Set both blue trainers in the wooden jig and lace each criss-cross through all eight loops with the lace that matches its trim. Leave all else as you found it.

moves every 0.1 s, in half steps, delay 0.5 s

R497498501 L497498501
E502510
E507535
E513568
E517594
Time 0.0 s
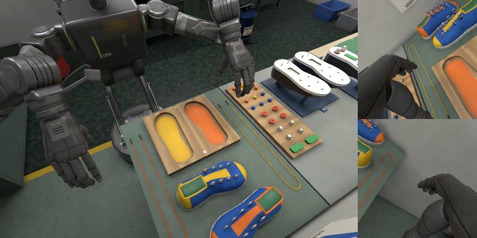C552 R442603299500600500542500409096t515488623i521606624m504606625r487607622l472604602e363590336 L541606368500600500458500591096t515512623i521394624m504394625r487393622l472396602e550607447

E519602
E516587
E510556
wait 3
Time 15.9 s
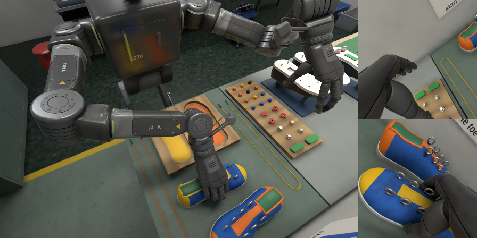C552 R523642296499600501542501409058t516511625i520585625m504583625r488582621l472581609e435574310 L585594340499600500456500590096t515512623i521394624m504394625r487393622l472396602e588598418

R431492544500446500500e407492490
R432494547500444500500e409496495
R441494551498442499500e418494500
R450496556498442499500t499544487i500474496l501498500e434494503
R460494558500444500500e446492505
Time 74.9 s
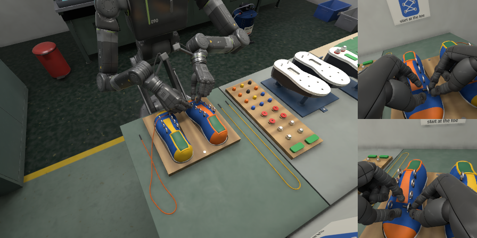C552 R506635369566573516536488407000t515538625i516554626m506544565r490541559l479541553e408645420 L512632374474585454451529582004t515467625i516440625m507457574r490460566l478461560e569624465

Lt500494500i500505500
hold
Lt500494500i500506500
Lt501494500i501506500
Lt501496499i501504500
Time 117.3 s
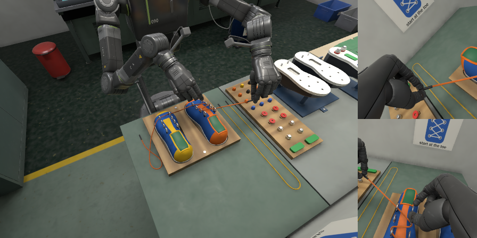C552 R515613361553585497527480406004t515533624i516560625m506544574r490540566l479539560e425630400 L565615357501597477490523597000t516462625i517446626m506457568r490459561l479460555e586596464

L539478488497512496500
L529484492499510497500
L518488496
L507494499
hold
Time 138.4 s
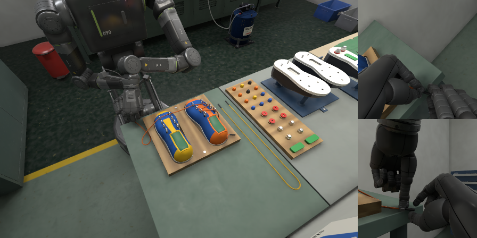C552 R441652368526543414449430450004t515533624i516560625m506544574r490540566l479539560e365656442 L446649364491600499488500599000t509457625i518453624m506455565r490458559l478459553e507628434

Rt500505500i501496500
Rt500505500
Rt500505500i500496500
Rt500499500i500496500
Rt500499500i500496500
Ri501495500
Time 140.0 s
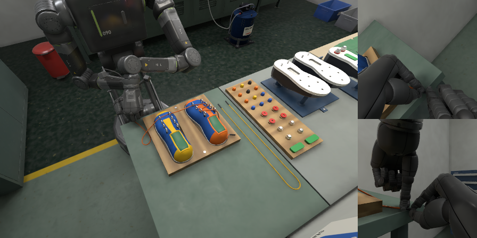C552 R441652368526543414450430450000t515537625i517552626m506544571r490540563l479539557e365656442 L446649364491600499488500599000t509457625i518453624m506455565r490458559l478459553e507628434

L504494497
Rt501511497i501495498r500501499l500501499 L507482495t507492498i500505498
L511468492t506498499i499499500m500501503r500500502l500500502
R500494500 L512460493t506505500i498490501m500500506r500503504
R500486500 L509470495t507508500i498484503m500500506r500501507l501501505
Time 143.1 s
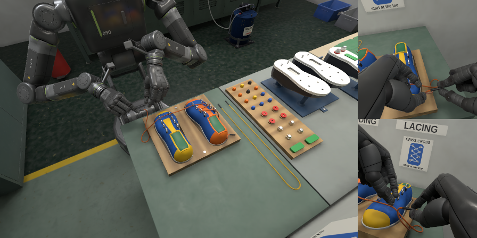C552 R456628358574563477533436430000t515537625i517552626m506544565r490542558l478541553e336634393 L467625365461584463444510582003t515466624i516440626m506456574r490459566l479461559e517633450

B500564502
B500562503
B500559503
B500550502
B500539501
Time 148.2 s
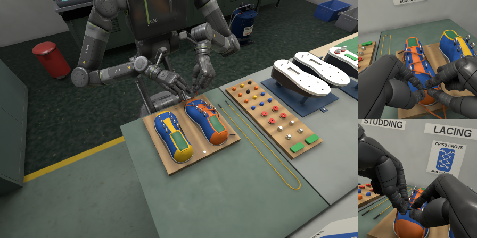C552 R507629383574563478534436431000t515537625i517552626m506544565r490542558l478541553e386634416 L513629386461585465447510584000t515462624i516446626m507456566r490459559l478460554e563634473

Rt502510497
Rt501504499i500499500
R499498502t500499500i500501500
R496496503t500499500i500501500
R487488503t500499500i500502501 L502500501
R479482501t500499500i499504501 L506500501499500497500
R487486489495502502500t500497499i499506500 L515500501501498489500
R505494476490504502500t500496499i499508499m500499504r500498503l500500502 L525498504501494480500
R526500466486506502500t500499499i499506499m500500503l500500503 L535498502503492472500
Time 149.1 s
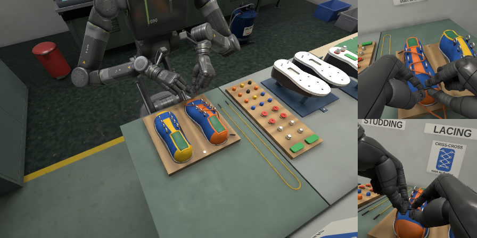C552 R507628383574563478534436431000t515535625i516552626m506544565r490542558l478541553e386634416 L513629386461585465447510584000t515462624i516446626m507456565r490459559l478459553e563634473

R533504465486506502500m500498504r500498503l500498505 L540500500504492470500
R524504479i500501500m500499504r500500502l501498503 L539504493504492475500
R509502491t500501500r500500502l501499503 L531508487502494483500
Rm500500502r500500502 L521512479500498491500
Rm500501502r500500502 L517512475500500496500
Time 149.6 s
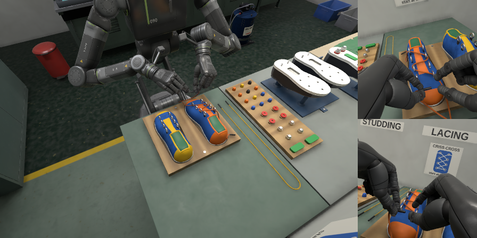C552 R505626380573563474533434433004t515532625i516559625m506543567r490540560l478541554e387633415 L517630386470589465446515583000t515462624i516446626m507456565r490459559l478459553e565632472

Rr500500502 L513510478e506492496
Rm500501502 L509508482498500504500
Rr500501501 L503506490495504511500
Rr500501501 L496506494490506520500
L495504497487508525500
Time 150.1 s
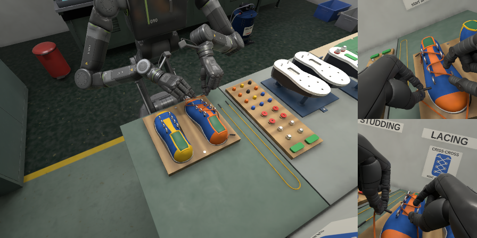C552 R509627375572562469532431436003t515533624i516561625m506542572r490539564l479539559e390635415 L525632382486593466446522581000t515462624i516446626m507456565r490459559l478459553e567630470

L493504496488510528500
L493502496487510530500
L491500496487510530500
L492500498489508526500
L496498500493506519500
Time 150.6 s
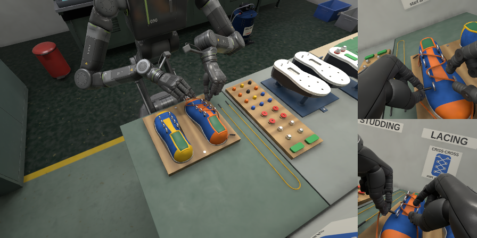C552 R509627375572562469532431436004t515533624i516561625m506544574r490540566l479539559e390635415 L526634378478590462446521582000t515462624i516446626m507456565r490459559l478459553e568631474

L497498501
L500496500498502504500
L499498502
hold
L499498502
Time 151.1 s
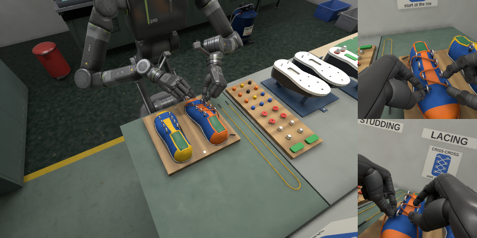C552 R509627375572562469532431436004t515533624i516561625m506544574r490540566l479539559e390635415 L523635377454578457449516584000t515462624i516446626m507456565r490459559l478459553e568635481

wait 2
R502498501505502503500 L499498502500500504500
R506500501513506506500 L499498502498500508500
R512502499523508512500e528486467 L502500501
R516506499530510517500e538484459 L502500501
R517506497531512518500e549486460
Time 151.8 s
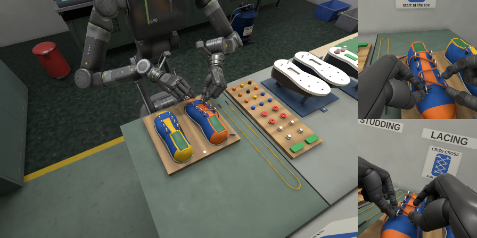C552 R509627375572562469532431436004t515533624i516561625m506544574r490540566l479539559e390635415 L523634377452576457449515585000t515462624i516446626m507456565r490459559l478459553e569635482

R519508498533512519500
R517508497534512517500
R517506497531510518500
R516508499521508513500
R516508499512504508500
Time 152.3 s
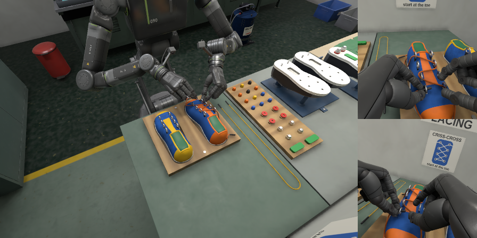C552 R511629375563574478533448421004t515533624i516561625m506544574r490540566l479539559e398632407 L523635377449574457449514585000t515462624i516446626m507456565r490459559l478459553e568635483

R513508502505502503500
R506502501
R502500501
hold
hold
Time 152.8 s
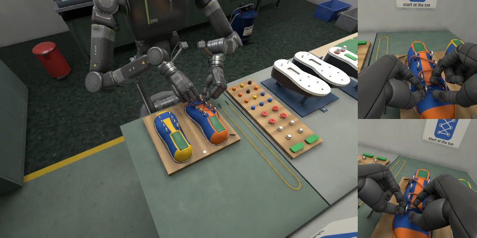C552 R515632375553585491531471410004t515533624i516561625m506544574r490540566l479539559e410631402 L523635377449574457449514585000t515462624i516446626m507456565r490459559l478459553e568635483

hold
hold
hold
L498496504
R498496504
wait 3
R500498500
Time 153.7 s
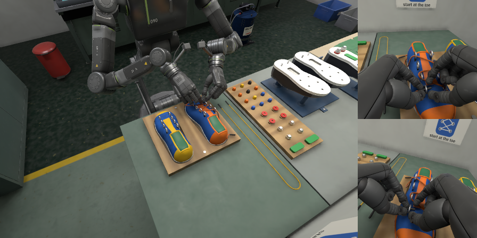C552 R516633375552585492531472409004t515533624i516561625m506544574r490540566l479539559e411631402 L523635377449574457449514585000t515462624i516446626m507456565r490459559l478459553e569635483

R502500501t500503500i500498500
Rt500505500i500496500
Rt500505500i500496500
Rt500505500i500495500
Rt501505500i501495500
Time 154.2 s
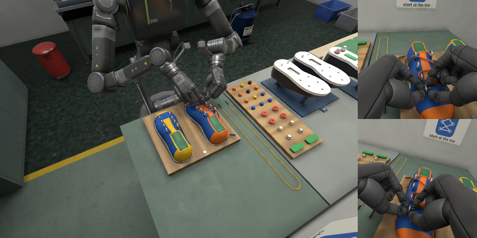C552 R516633375552585492531472409004t515533624i516561625m506544574r490540566l479539559e411631402 L523634377449574457449514585000t515462624i516446626m507456565r490459559l478459553e569635483

Rt501502500i501495500
Rt501504499i501497499
Rt501509497i501493497m500500498r500500498l500500499
Rt501508497i501495498m500500497r500500497l500500497
Rt500506498i500496499m500500497r500500497
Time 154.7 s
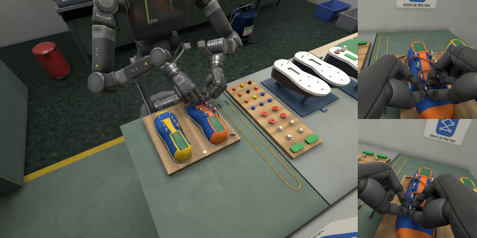C552 R517633375552585492531472409000t514537625i516556626m506544574r490540566l479539559e411632402 L523634377449574457449514585000t515462624i516446626m507456565r490459559l478459553e569635483

Rt501505498m500500497r500500497l500500498
Rm500500497r500501498l500501498
Ri501495498
hold
hold
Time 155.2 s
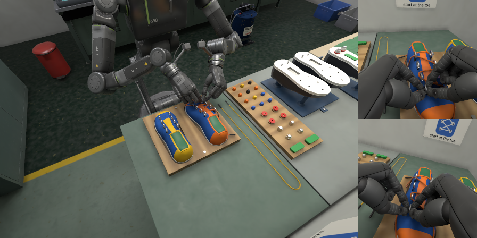C552 R516633375552585492531472409000t514539625i517555626m506544572r490540564l479539557e411632402 L522634377449574457449514585000t515462624i516446626m507456565r490459559l478459553e568635483

hold
Lt501496499i501504499
L499496502501500498500t500501500i500501500
Li500499500
L503494504500500500500t500502500i500499500
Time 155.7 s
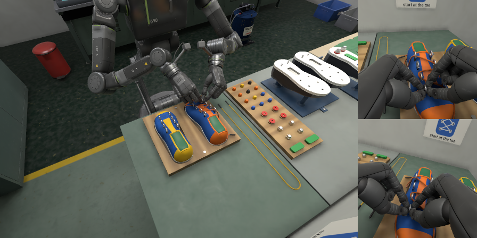C552 R517633375552585492531472409000t514538624i516554625m506544569r490541561l478540555e411632402 L522634377449574457449514585000t515462624i516446626m507456565r490459559l478459553e568635483

R499496502 L511486510499500502500t500502500i500497500
R496496500 L519476516498500504500t500502500i499495500
R487494498 L514466512492498512500t500504500i498490500m500500503r500500502l500500502e517492515
R478492496 L504462504487498521500t500501500i499491500m500500506l501502503e506500514
R476490495 L495462497485498526500i499495499m500500506l501502503
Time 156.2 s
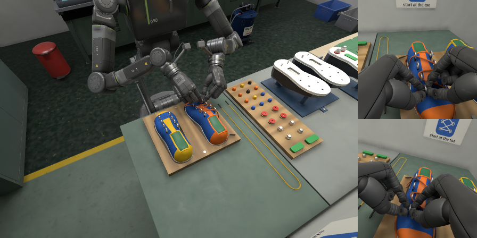C552 R516633375552585492531472409000t514538624i516554625m506544569r490541561l478540555e411632402 L523634377449575457449514585000t515464625i517447626m507456565r490459559l478459553e569635482

R479490494 L490468493487498527500m500500502r500500502l501501503
R488492496499498497500 L492480494491498518500m500500502l500500502
R495496497496496494500 Li500501500r500500502l500500502
R495496497491492487500 Lm500500502r499500502
R493492496486488479500 Ll500500502
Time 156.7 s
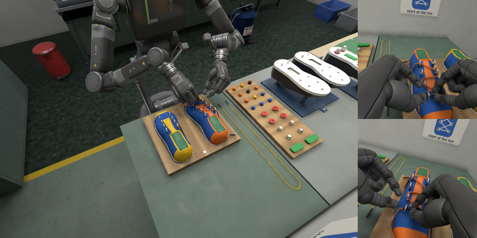C552 R513632374552585491531472409000t514539624i516555625m506544569r490541561l478540555e407630402 L525626378441564451446514583004t515467625i516439626m507456571r490459561l479461556e571635486

R489488495482486473500 Lm500500501r500500502
R489488495482486473500e447502525
R492492494484486474500e454500524 Lr500501501
R492492494484486474500e463504524 L499498502r500501501
R492492494484486474500 L499498502
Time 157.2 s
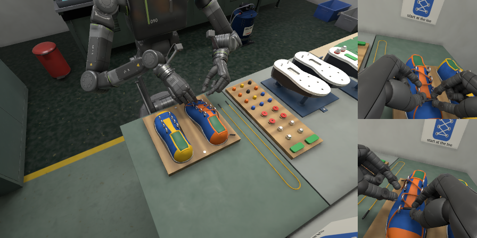C552 R511630372560580490533464413000t514539624i516555625m506544569r490541561l478540555e401631404 L524624377437558448444512582003t515466625i515440626m507456573r490459564l479461559e569636486

R493492496485486477500
R495492497487490480500
R496496498493494487500
R500496500496496494500
R500496500
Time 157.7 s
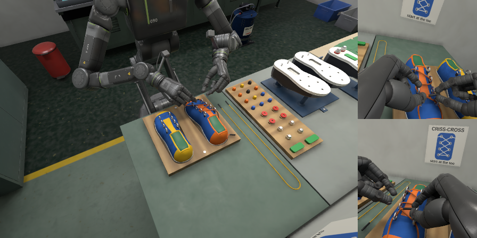C552 R510628370577562488533445423000t514539624i516555625m506544569r490541561l478540555e390632411 L523624377437558449444512582003t515466625i515440626m507456574r490460566l479461560e569637486

hold
hold
L494502499498498504500
L489506495496494509500
L479512489495492511500
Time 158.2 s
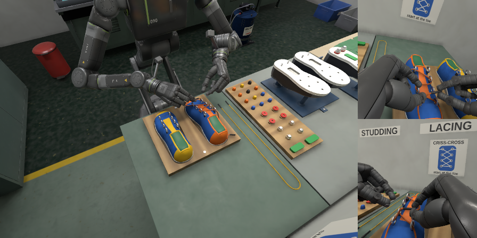C552 R509627369584554489531437429000t514539624i516555625m506544569r490541561l478540555e388633414 L523624377437558448444512582003t515466625i515440626m507456574r490460566l479461560e569637486

L471514486493492510500
L470514485495494506500
L478512487498498504500
L486506493
L493502496
hold
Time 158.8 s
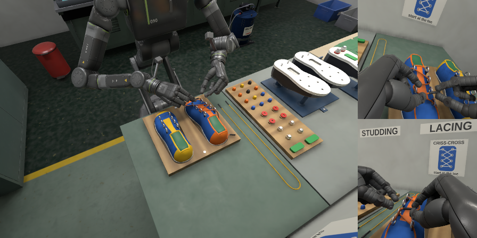C552 R509627369584554489531437429000t514539624i516555625m506544569r490541561l478540555e388633414 L520625375436553444441512580003t515466625i515440626m507456574r490460566l479461560e562641486

hold
hold
Lt500494500i501506500
hold
Lt500494500i501507500
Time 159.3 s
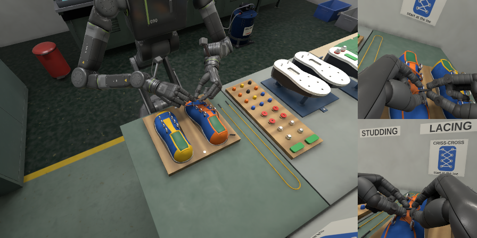C552 R509627369584554489531437429000t514539624i516555625m506544569r490541561l478540555e388633414 L516628372435550443439511579003t515466625i515440626m507456574r490460566l479461560e558643485

Lt500498499
Lt501494498i501507498m500500499r500500499l500499499
Lt501492497i501508497m500500497r500500497l501500497
Lt501490497i501508497l501500497
Lt501491497m500500497r500500497l501500497
